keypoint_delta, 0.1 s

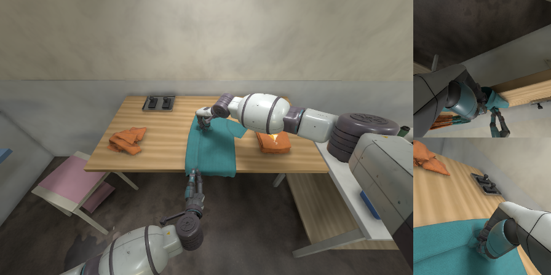R -17 639 651, -3 100 4, -64 -5 77, 0, tips 20 46 154, 29 62 155, 5 59 154. L -59 651 367, -7 -27 96, -26 -93 -27, 0, tips 19 -49 154, 32 -59 154, 6 -64 156. Base. Head 0 48. Camera 671, 0 74 67, 100 0 0

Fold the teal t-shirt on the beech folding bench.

R500501500t501498498i501510500m500516501 L500501500t503503498i499488501m500489498 B500500500
